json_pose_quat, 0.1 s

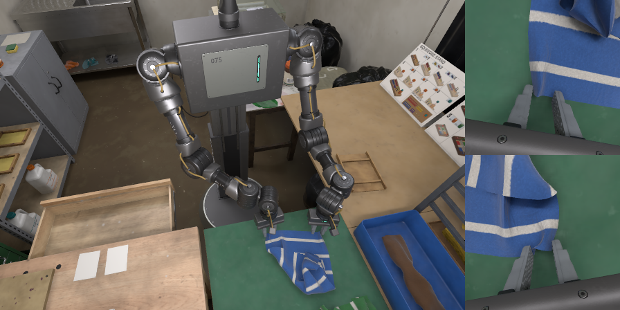R 488 41 854, 22 1 -98, 6 -100 0, 28. L 530 238 854, 14 -5 -99, -33 -95 0, 28. Base. Camera 858 -161 1864, -62 11 -77, 22 97 -4
{"right": {"position": [0.488, 0.041, 0.854], "rotation": [0.004, -0.994, -0.030, -0.110], "gripper": 0.028}, "left": {"position": [0.530, 0.238, 0.854], "rotation": [0.012, 0.983, -0.165, 0.073], "gripper": 0.028}, "base": [0.000, 0.000, 0.000]}

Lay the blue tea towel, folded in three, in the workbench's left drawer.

{"right": {"position": [0.487, 0.047, 0.852], "rotation": [0.006, -0.994, -0.029, -0.110], "gripper": 0.020}, "left": {"position": [0.528, 0.234, 0.853], "rotation": [0.013, 0.983, -0.165, 0.073], "gripper": 0.020}}
